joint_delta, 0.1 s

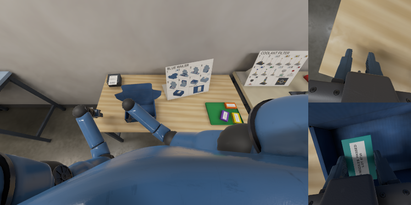R joints -43 15 92 -13 -95 46, 475 77 83, 30 -4 -95, -10 -100 1, 56. L joints 23 2 108 6 -94 -20, 477 358 77, 29 1 -96, 2 -100 0, 30. Torso joints 717. Base. Head -10 60. Camera 96 -11 826, 49 -9 -87, -18 -98 0

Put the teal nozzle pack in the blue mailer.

R502494440500573510490 L500499501500500500500 B500500500 E501500
